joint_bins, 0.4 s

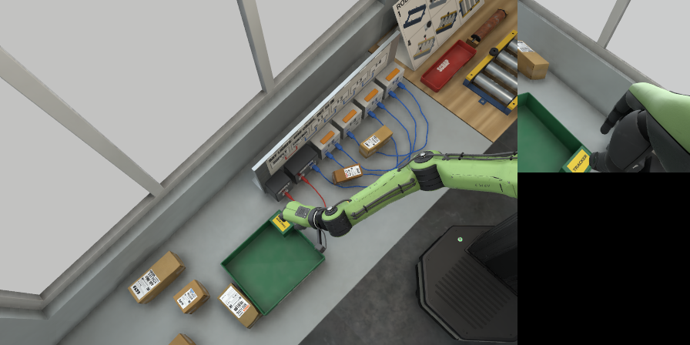R joints 12 45 72 -62 74, 502 -613 219, 17 -16 -97, 29 -94 20, 17, tips 15 24 124, 15 69 125, 7 44 74, -10 40 66. Torso joints 900. Base. Camera 641 -296 1621, -12 -34 -93, -73 67 -15

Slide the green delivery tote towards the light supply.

127 129 130 128 129 46 128 128 128 128 128 128 128 128 128 128 128 128 128 177 128 128
